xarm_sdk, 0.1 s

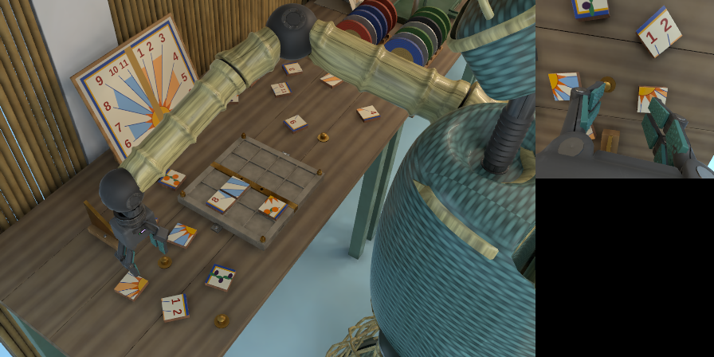R 578 388 70, -1 -3 -100, -3 100 -3, 71. Base. Camera -109 682 1095, 47 -48 -74, -71 -71 0
arm.set_servo_cartesian([577.8, 388.1, 70.3, -178.5, -0.4, -178.1])
arm.set_gripper_position(538)
base.move(0.0, 0.0, 0.0)

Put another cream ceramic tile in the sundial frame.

arm.set_servo_cartesian([573.1, 430.3, 56.0, -179.7, 0.0, -167.3])
base.move(-0.1, 0.0, 0.0)
